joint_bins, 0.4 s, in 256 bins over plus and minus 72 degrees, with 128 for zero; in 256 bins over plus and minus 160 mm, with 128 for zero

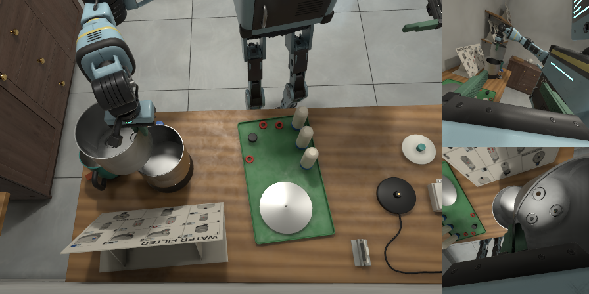R joints 114 68 -95 78 -86 99 19, 461 -521 337, 1 1 -100, -14 -99 -1, 2. L joints 38 47 -1 123 -48 73 -30, 324 181 470, -7 -99 -9, -99 6 12, 110. Torso joints 513. Base. Camera 869 -331 1148, -37 1 -93, 18 98 -6

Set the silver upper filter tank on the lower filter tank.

126 124 130 138 129 127 143 0 128 128 128 128 128 128 128 255 128 128 128 128
